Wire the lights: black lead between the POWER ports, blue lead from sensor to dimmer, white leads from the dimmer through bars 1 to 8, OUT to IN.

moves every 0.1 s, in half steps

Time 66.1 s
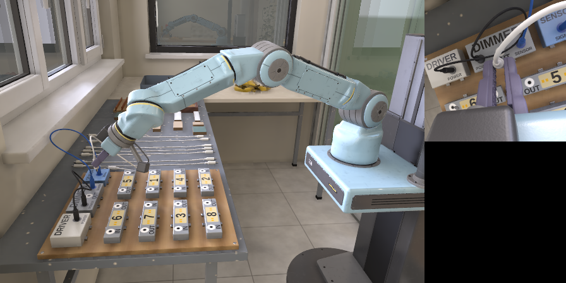C522 R425594443432573506509500600010e534533468

R454560496501502507500
R475560498500502504500
R489548500
R497528501
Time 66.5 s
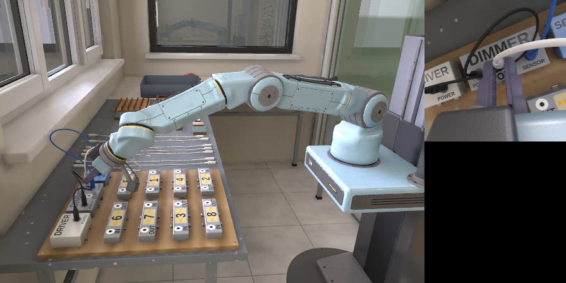C522 R420606442430571507510500599010e530548467

R501512503
hold
hold
hold
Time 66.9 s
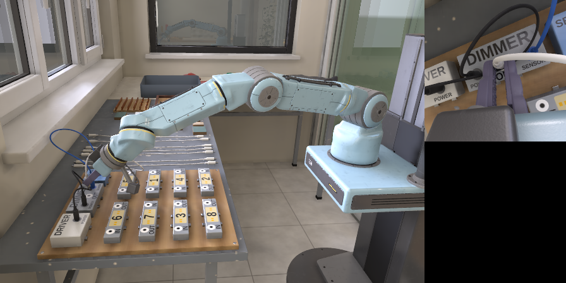C522 R420606443430571507510500599010e529549467

hold
hold
hold
hold
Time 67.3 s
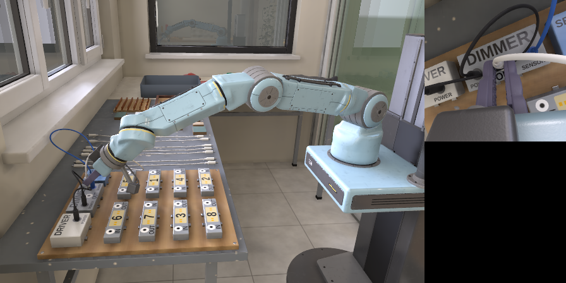C522 R420606443430571507510500599010e529549467

hold
hold
hold
hold
